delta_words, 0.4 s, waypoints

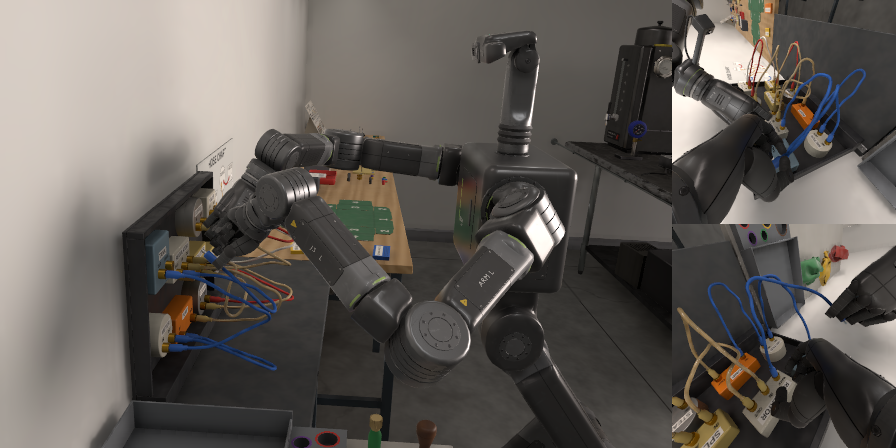R -222 404 1143, -64 71 29, -4 35 -94, 13, tips 17 27 106, 17 67 107, 7 44 74, -10 40 66, -22 39 59. L -191 387 977, -72 69 -7, -4 -14 -99, 0, tips 18 -37 106, 19 -55 109, 6 -45 62, -10 -43 56, -22 -42 51. Base. Camera 1513, 1 29 96, 100 -4 0

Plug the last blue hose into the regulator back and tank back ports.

R right 88 up 33 away 129 tipnear 14 ccw 1 tipleft 4 open 1t500500500i500501500m500500500r500500500l501500499 L right 2 down 13 away 64 tipnear 15 ccw 1 tipright 4t501493496i501508495m500500500r500500500l500500500 B500500500
